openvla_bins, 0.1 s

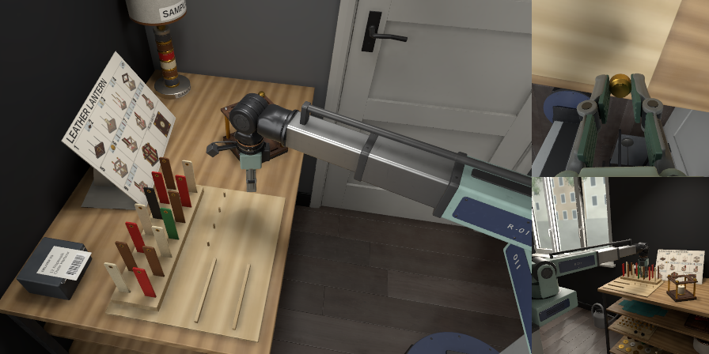R -39 14 1042, -1 68 73, -6 -73 68, 22. Base. Camera 917, 1 -68 -74

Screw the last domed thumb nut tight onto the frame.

126 121 132 129 119 116 31 128 128 128
